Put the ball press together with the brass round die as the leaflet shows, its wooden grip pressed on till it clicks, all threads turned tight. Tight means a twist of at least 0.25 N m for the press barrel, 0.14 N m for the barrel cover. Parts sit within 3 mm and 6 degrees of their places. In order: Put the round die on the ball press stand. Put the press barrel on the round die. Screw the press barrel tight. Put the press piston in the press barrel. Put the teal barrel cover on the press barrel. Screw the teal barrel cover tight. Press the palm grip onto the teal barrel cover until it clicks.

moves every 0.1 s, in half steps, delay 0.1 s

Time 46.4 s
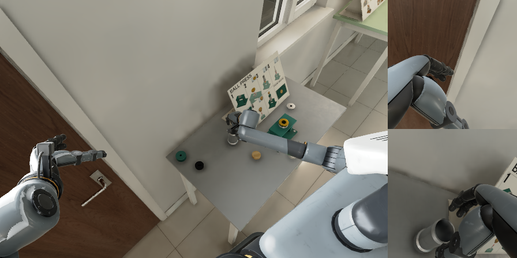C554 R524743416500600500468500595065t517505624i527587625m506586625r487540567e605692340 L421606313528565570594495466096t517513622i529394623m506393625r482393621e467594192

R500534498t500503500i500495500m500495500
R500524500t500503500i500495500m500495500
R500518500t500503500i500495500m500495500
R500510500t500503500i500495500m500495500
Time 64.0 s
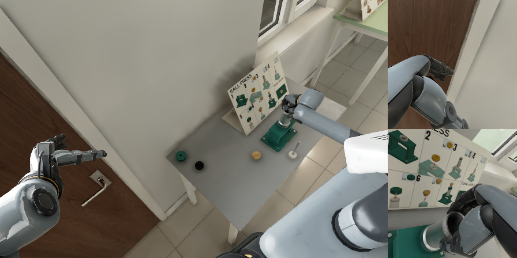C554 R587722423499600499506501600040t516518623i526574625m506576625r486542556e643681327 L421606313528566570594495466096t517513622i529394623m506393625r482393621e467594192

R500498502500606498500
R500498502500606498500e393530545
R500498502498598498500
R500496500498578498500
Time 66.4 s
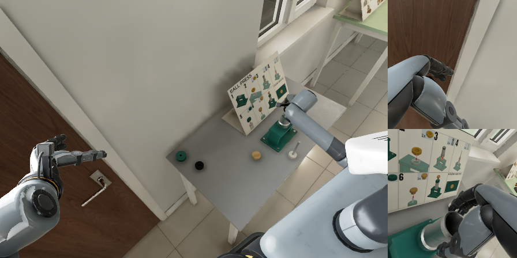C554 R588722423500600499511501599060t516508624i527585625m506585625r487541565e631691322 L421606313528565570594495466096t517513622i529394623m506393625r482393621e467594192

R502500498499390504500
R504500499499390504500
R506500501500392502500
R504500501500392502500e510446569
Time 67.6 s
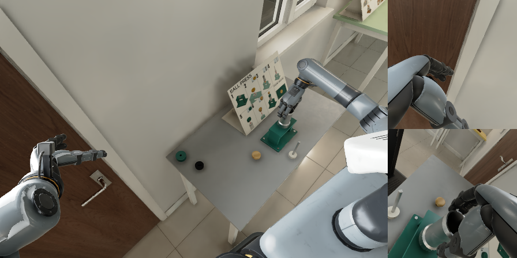C554 R589722423500600500429500430060t516508624i527585625m506585625r487541566e631663360 L421606313528566570594496466096t517513622i529394623m506393625r482393621e467594192

R500496502498466500500e475484523
hold
hold
hold
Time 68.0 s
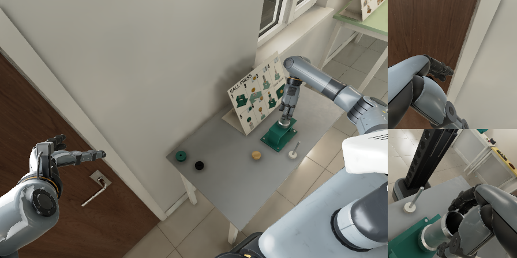C554 R588722423500600500457500410060t516508624i527585625m506585625r487541566e624659366 L421606313528565570594495466096t517513622i529394623m506393625r482393621e467594192

hold
Rt501504500i500496500m500496499
R500500500500502498500t501509500i499490500m500490499e506490501
R500500498500506500500t500512500i499488500m500488500e510488502
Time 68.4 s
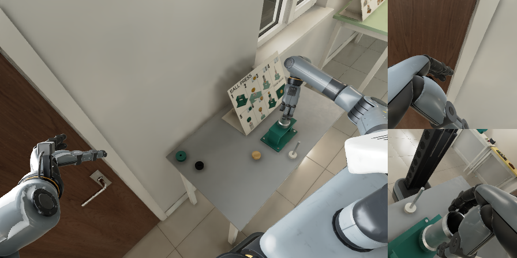C554 R588722423500600499457499410058t516509624i527584625m506584625r487541566e624659366 L421606313528565570594496466096t517513622i529394623m506393625r482393621e467594192

R502498498500510500500t500511500i499488500m500488500e513490499
R502500500500522500500t500506500i499495500m500501500e518494491
R502500500500540500500t502510498i500496499m500495498r500500499
R502502500500568500500t503523495i499490498m500489496r500500497
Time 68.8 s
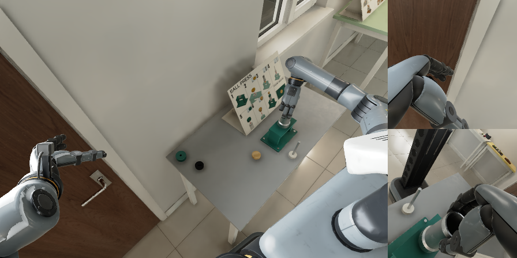C554 R588722422500600499449500414042t516516624i526574625m506576625r487541566e627657366 L421606313528565570594495466096t517513622i529394623m506393625r482393621e467594192

R500502500500592500500t504532491i499485496m500483494e573508444
R500500498502604500500i499484496m500484495r500500497
R500500498502606500500t504532491i499482496m500482495r500500497
R502500500500606500500
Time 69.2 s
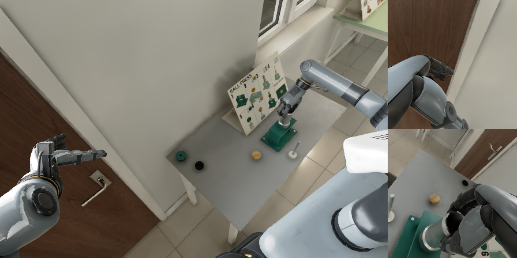C554 R588722422501600499409500459040t516518623i526575625m506576624r487541563e641658356 L421606313528565570594495466096t517513622i529394623m506393625r482393621e467594192

R502500500500606500500r500500497
R502502500502602500500e556480438
R500502500502594500500r500500497e534518434
R500500500500590500500e511554435
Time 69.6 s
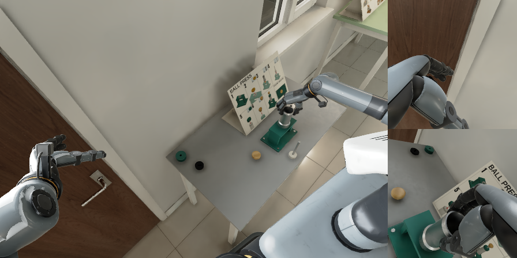C554 R588722423500600499406501535040t517518624i526574625m506575624r487541560e655654342 L421606313528565570594495466096t517513622i529394623m506393625r482393621e467594192

R502500500500592500500
R500500500502596498500r500501498e476578448
R500500500502600498500
R500498500502604498500
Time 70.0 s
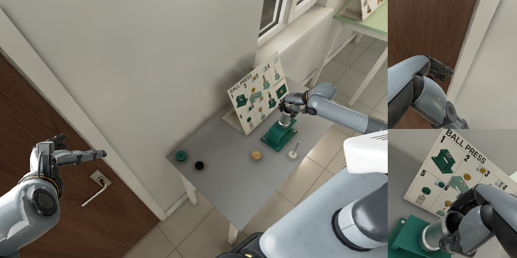C554 R588722423500600499449501586040t517518624i526574625m506575624r487541558e654668330 L421606313528566570594495466096t517513622i529394623m506393625r482393621e467594192

R502498502500606498500
R502498502500608498500
R502498500500608498500
R502498500500606498500e400540539
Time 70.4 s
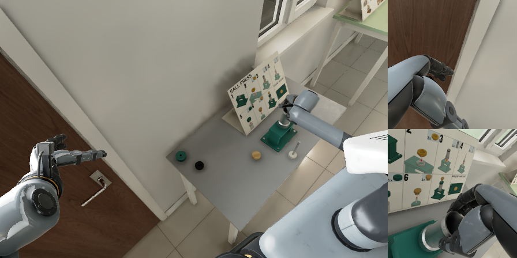C554 R588723423499600500525500597040t517518624i526574625m506575625r487542557e638685327 L421606313528566570594495466096t517513622i529394623m506393625r482393621e467594192

R502498502500606498500
R502498500498600498500
R502496500498586498500
R503494505500576498500e396508528
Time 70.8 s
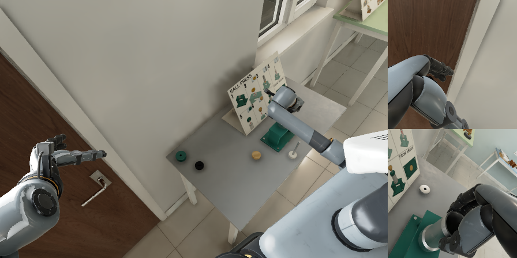C554 R588723423499600501586501551040t517518624i526574625m506574625r487542557e616692335 L421606313528566570594495466096t517513622i529394623m506393625r482393621e467594192

R502494502500556498500e394510509
R500496500500528498500
hold
hold
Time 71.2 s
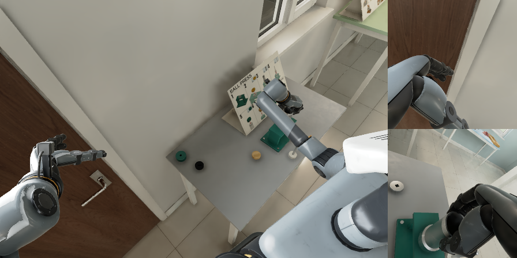C554 R588723423500600500599500513040t516517624i526573625m506574625r487542557e598694338 L421606313528566570594495466096t517513622i529394623m506393625r482393621e467594192

hold
hold
R500496500500498500500t502518497i499492499m500492498r500501500
R500498500500496500500t500499500i500499500m500499500r500500501
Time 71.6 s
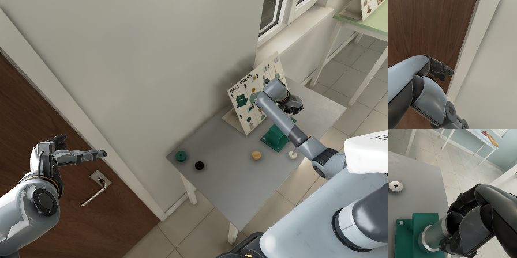C554 R588723423500600500599500513040t516517624i526573625m506574625r487542557e598694338 L421606313528565570594495466096t517513622i529394623m506393625r482393621e467594192

R500498500500496500500i500501500m500501500r500499500
R500498500500488500500t500499500i500501500m500501500r500499500
R500498500500452500500t500499500i500502500m500502500
R500498498500412500500t500498500i500502500m500502500
